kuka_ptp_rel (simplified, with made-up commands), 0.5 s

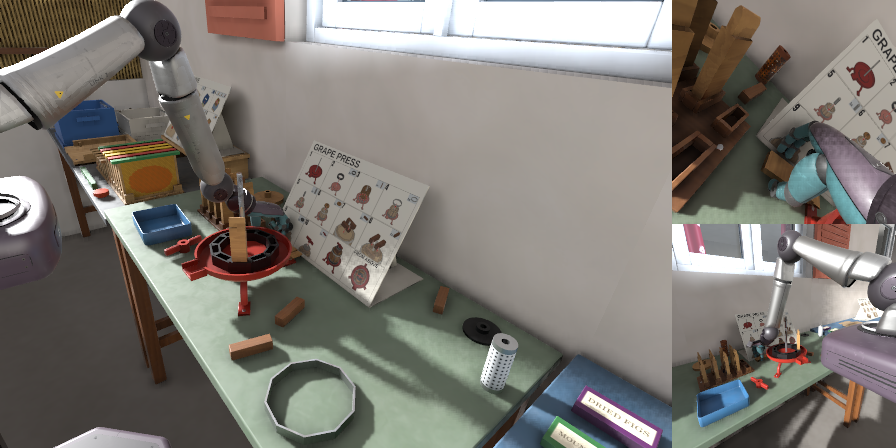R joints -14 65 3 96 27 -30 -24, 625 123 27, 18 -10 -98, 98 11 17, 40, tips 15 19 125, 24 74 125, 6 73 125, -10 40 66, -21 39 59. Torso joints 740. Base. Camera 160 -728 569, 56 69 -46, 79 -61 5

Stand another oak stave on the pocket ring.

PTP_REL {A1 2.57, A2 -0.61, A3 0.68, A4 -2.10, A5 -4.36, A6 10.32, A7 -2.05}
GRIP(40.8)
SET_middle({middle_x 0.0, middle_y 0.9, middle_z -0.2})
